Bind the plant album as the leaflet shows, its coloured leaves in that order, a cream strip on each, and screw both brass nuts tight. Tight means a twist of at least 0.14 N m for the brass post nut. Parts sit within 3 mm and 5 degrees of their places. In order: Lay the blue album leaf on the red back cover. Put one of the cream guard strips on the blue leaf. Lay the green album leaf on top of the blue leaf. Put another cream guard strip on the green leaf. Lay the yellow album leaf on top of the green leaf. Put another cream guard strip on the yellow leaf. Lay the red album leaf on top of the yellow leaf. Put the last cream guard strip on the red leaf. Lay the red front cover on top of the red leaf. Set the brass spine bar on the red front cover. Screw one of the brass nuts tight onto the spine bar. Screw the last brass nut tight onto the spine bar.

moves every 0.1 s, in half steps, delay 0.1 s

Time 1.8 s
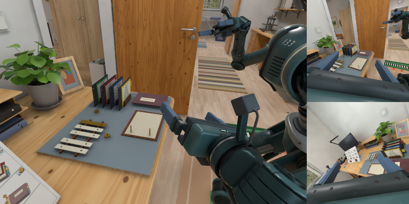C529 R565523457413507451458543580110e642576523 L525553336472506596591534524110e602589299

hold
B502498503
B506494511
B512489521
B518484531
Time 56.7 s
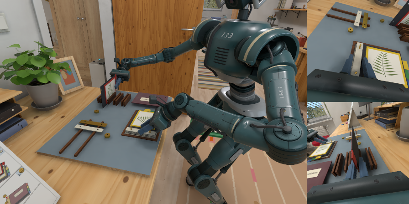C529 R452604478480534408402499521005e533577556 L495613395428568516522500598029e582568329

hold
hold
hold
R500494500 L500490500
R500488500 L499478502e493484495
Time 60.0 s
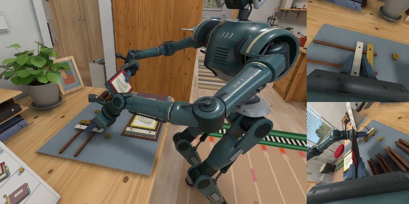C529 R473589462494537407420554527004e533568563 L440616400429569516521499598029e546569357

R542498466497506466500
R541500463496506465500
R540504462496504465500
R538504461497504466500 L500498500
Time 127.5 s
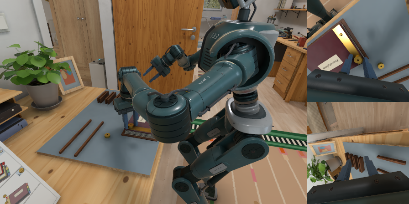C529 R498593485430571508570571492040e566586542 L485610397500600500417500444032e514553328

L500500500500396500500
L500500500500396500500
L500500500500396500500
L499500502500396500500
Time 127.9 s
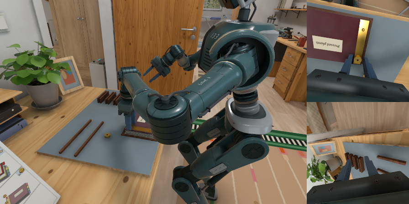C529 R498593485430571508570571492040e566586542 L485610397500600500482500402032e514554328

L500502500500396500500e500500500
L500500500500394500500
L500498500500396500500
L500500500500396500500
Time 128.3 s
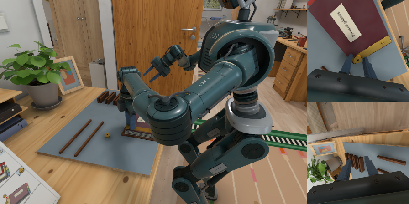C529 R498593486430571508570571492040e566587542 L485610397500600500558500419032e514554328

L500502500500396500500
L500500500500396500500
L500500500500396500500
L500500500500394500500
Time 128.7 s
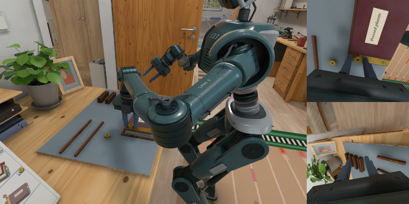C529 R498593485430571508570571492040e566586542 L485610397500600500599500485032e515556328

L500500500500394500500
L500500500500396500500
L500500500500396500500e501500498
L500500500500396500500
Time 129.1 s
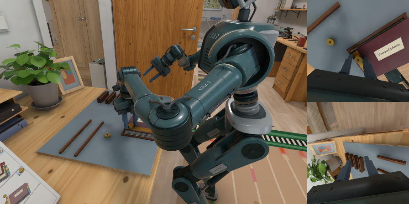C529 R498593485430571508570571492040e566586542 L485611397500600500579500561032e515558329

L500500500500396500500
L502502501500396500500
L500500500500396500500
L500500500501396498500
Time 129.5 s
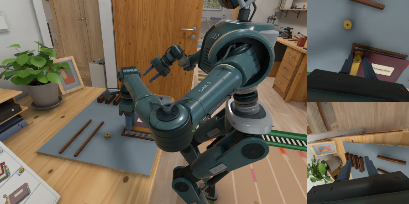C529 R498593485430571508570571492040e566586542 L485611397499600500511500599032e516559329

L500500500500396500500
L500500500498396499500
L500500500498394499500
L500500500500394500500
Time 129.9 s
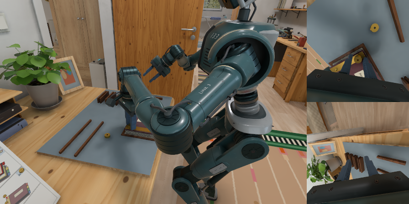C529 R498593485430571508570571492040e566586542 L485611397500600500437500577032e516562329

L500500500500396500500e502504501
L500500500500398500500
L500500500500408500500
L500500500500426500500
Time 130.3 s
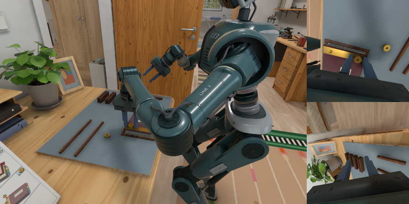C529 R498593485430571508570571492040e566586542 L485611397500600500400500510032e517563330

L500500500500458500500
hold
hold
L500500500500500500469
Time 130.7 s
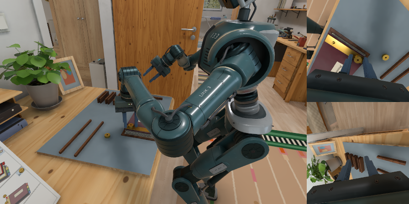C529 R498593485430571508570571492040e566586542 L485611397500600500401500483032e517564330

hold
hold
hold
hold
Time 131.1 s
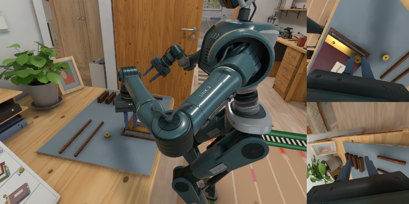C529 R498593485430571508570571492040e566586542 L485611397500600500401500483021e517564330

hold
L500500500500544500500
L500500500500590500500
L500500500500604500500
L500500500500604500500
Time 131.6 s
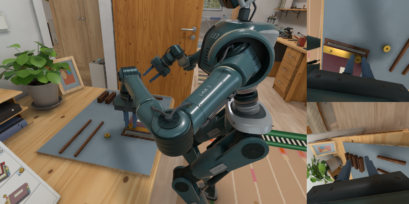C529 R498593485430571508570571492040e566586542 L485611397500600500403500526021e517564330

L500500500500604500500
L500500500500604500500
L500500500500604500500
L500500500500606500500
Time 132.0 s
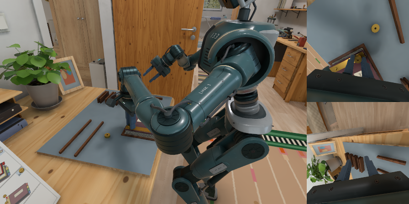C529 R498593485430571508570571492040e566586542 L485611397500600500451500587021e516562329

L500500500500606500500e496484495
L500500500500604500500
L500500500500604500500
L500500500500606500500
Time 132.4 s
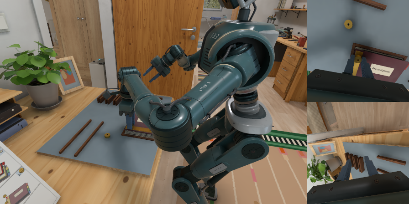C529 R498593485430571508570571492040e566586542 L485611397500600500529500596021e516559329

L500500500500606500500
L500500500500604500500
L500500500502604501500
L500500500502606501500
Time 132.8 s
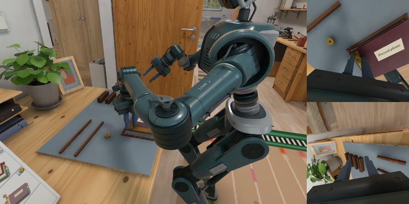C529 R498593485430571508570571492040e566586542 L485611397500600500589500546021e515558329

L500500500500606500500
L500500500500600500500
L500500500500576500500
L500500500500550500500
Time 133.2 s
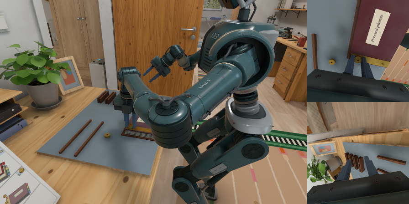C529 R498593485430571508570571492040e566586542 L485611397500600500596500473020e515557328

L500500500500538500500
L500500500500536500500
L500500500500536500500
L500500500500536500500
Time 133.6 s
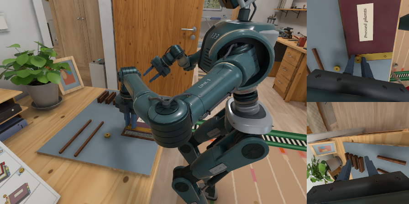C529 R498593485430571508570571492040e566586542 L485611397500600500584500446020e515556328

L500500500500536500500
L500500500500536500500
L500500500500536500500
L500500500500534500500
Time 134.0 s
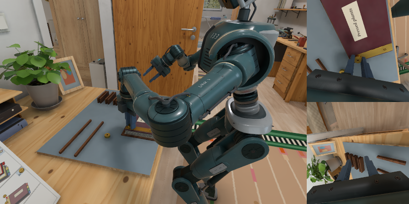C529 R498593485430571508570571492040e566586542 L485611397500600500566500425020e515556328

L500500500500534500500
L500500500500494500500
hold
hold
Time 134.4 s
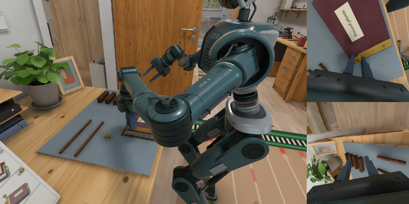C529 R498593485430571508570571492040e566586542 L485611397500600500560500420020e515556328

hold
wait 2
L500500500500500500516
L500498500500498500500
L500492500500496500500
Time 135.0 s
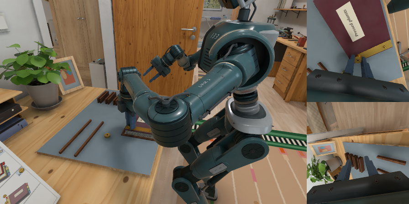C529 R498593485430571508570571492040e566586542 L485611397500600500561500421024e515556328

L500482500500492500500
L500476500500488500500
L500476500500488500500
L500480500500484500500
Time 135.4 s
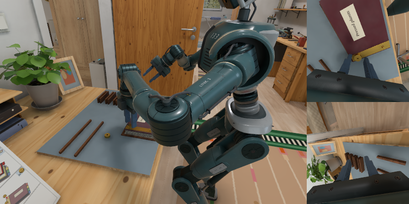C529 R498593485430571508570571492040e566586542 L485607397500600500565500424036e515555328

L500490500500454500500
L500498500500420500500
L500500500500404500500
L500500500500402500500
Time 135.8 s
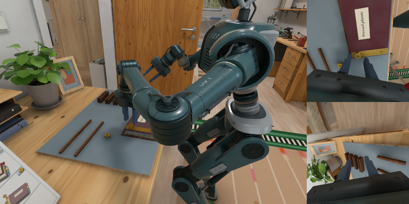C529 R498593485430571508570571492040e566586542 L485605397500600500588500452036e515555328

L500500500500402500500
L500502500501402498500
L499500502501402498500
L500500500498402499500e499502502
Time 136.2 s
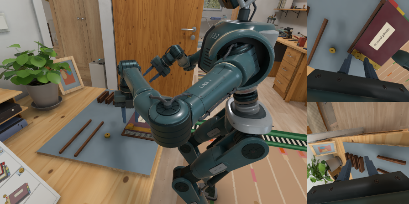C529 R498593485430571508570571492040e566586542 L485605397500600501597500525036e515556328

L500500500498402499500
L500500500500402500500
L500500500500400500500
L500500500500400500500
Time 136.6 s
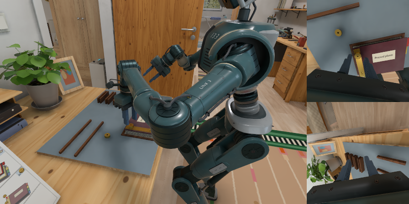C529 R498593485430571508570571492040e566586542 L485605397500600501553499585036e515557329

L500500500500402500500
L500500500500404500500
L500500500498402499500e498502503
L500500500498408499500
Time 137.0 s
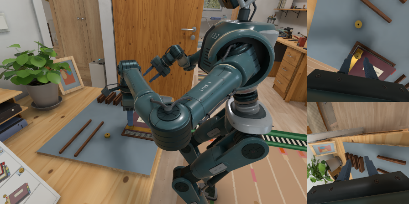C529 R498593485430571508570571492040e566586542 L485605397499600501481499598036e516559329

L492500497500440500500
L482500494500470500500
L467500491500478500500
L455498487500474500500
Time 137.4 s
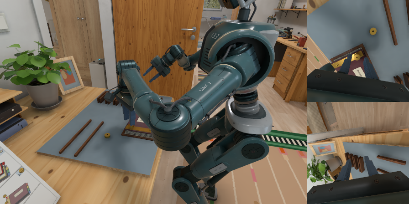C529 R498593485430571508570571492040e566586542 L483605396500600500437500578036e515559329

L446498483500470500500
L442498481500468500500
L444498482500468500500
L447502484500468500500
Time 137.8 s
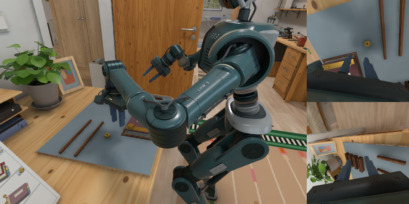C529 R498593485430571508570571492040e566586542 L471604393500600500421500562036e513559332

L458512487499470502500
L473522490499474502500
L486524495500482500500
L496518499500490500500
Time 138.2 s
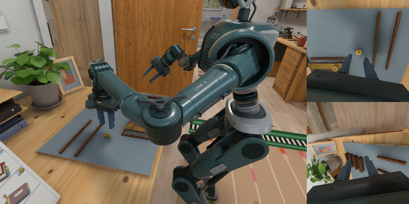C529 R498593485430571508570571492040e566586542 L462607390500600500409500542036e511560334

L500510500
hold
hold
hold
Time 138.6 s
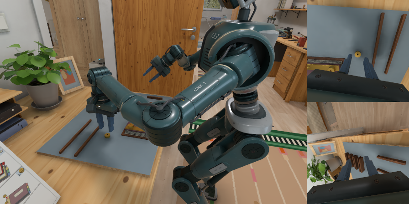C529 R498593485430571508570571492040e566586542 L461609390500600500408500538036e511561335

L500506500
L500512500
L500522500
L500528500
L500528500
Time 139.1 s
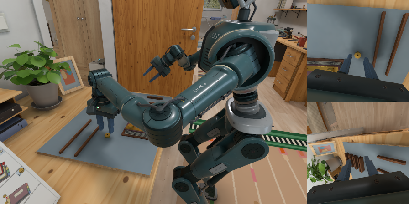C529 R498593485430571508570571492040e566586542 L461612390500600500408500538036e512562335

L500524500
L500518500
L500512500
hold
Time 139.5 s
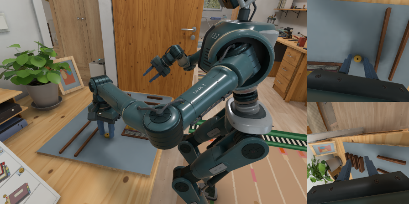C529 R498593485430571508570571492040e566586542 L461617390500600500408500538036e512564335

hold
L500500500500500500465
hold
hold
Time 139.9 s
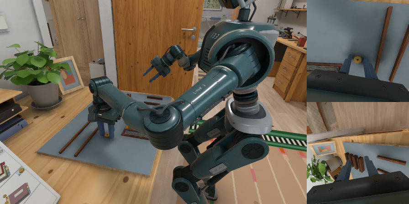C529 R498593485430571508570571492040e566586542 L461618390500600500408500538030e512564335

hold
hold
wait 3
L500494500
L502484501500498500500
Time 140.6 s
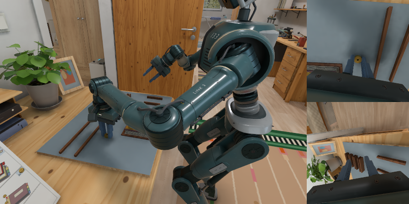C529 R498593485430571508570571492040e566586542 L461618390500600500408500538021e512564335

L507464500500494500500
L516448502500490500500
L532440503500484500500
L551444504500480500500
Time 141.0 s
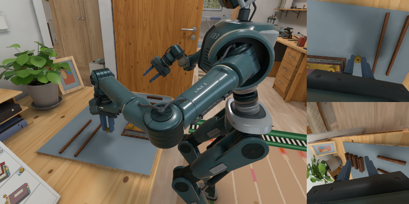C529 R498593485430571508570571492040e566586542 L464609390500600500406500533021e512562334

L571464507500482500500
L586484507501482498500
L596494507500482497500
L597496508500482497500e525490471
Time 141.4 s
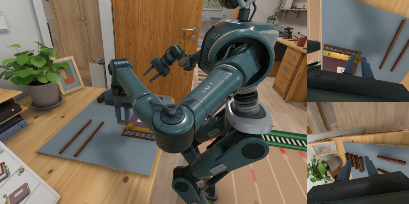C529 R498593485430571508570571492040e566586542 L481602391499600500402499519021e517559328

L595498509501482498500e523486475
L587498508501484498500e520496482
L566500508500488497500e511498488
L541500505500492497500e506502495
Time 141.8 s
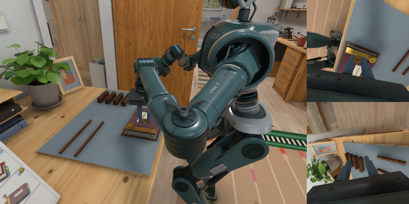C529 R498592485430571508570571492040e566586542 L500602393499600500400499506021e522557322

L520500502e504502498
L506502502500500500500
hold
L500500500
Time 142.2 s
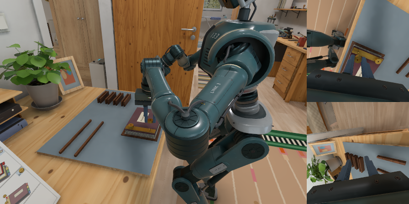C529 R498592485430571508570571492040e566586542 L504602394500600500400500504021e523557322

hold
L498504499
L500512497
L501520496
L499526494
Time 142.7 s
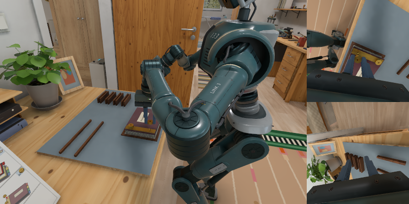C529 R498593485430571508570571492040e566586542 L504603393500600500400500504021e523558322

L499524494
L498518496
L500514497
L501512498
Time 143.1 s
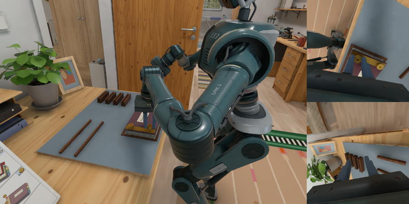C529 R498593485430571508570571492040e566586542 L504608392500600500400500504021e525559321

L500508500
L500504500
L500502500
hold
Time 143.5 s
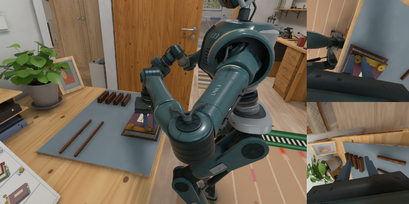C529 R498593485430571508570571492040e566586542 L504610392500600500400500504021e525559321

hold
L500500500500544500500
L500500500500588500500
L500500500500602500500
L500500500500604500500
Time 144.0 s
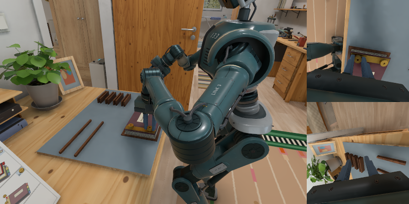C529 R498593485430571508570571492040e566586542 L504610392500600500407500536021e525559320

L500500500500604500500
L501500498500604500500
L501500498500604500500
L501500498500604500500
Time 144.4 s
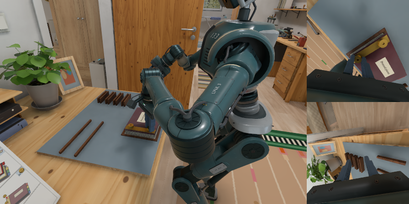C529 R498593486430571508570571492040e566586542 L504610392500600500461500592021e525558320

L500500500500604500500e496490499
L500500500500604500500
L501500498502604501500
L501500498502602501500
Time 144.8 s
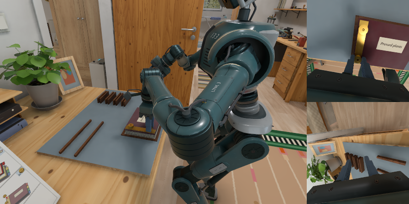C529 R498593485430571508570571492040e566586542 L504610392500600500538500592021e524556320

L501500498500602500500
L501500498500604500500
L501500498500604500500
L501500498500604500500
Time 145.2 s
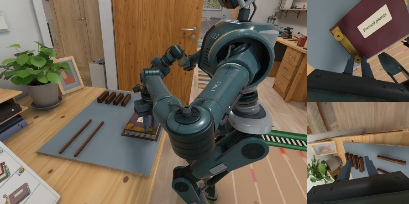C529 R498593485430571508570571492040e566586542 L504610392500600500593500538021e524555320

L501500498500604500500
L500500500500604500500e496490499
L500500500500604500500
L500500500500604500500
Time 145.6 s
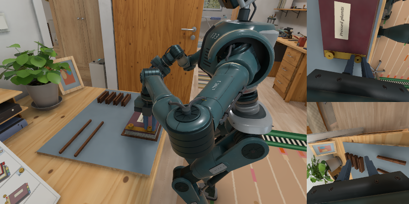C529 R498593485430571508570571492040e566587542 L504610392500600500592500460021e524554320

L500500500500604500500
L500500500502604501500
L500500500502604501500
L500500500502602501500
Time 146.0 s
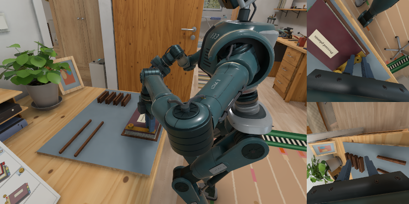C529 R498593485430571508570571492040e566587542 L504610392500600500535500406021e523553320

L500500500502604501500
L500500500502604501500
L500500500500604500500e497492500
L500500500500602500500
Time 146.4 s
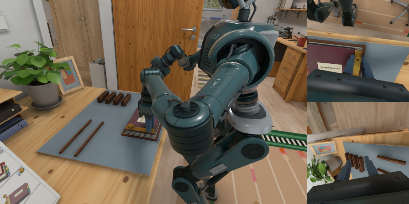C529 R498593485430571508570571492040e566587542 L504610392500600500458500409021e523553320

L500500500500590500500
L500500500500574500510
L500500500500544500500
hold
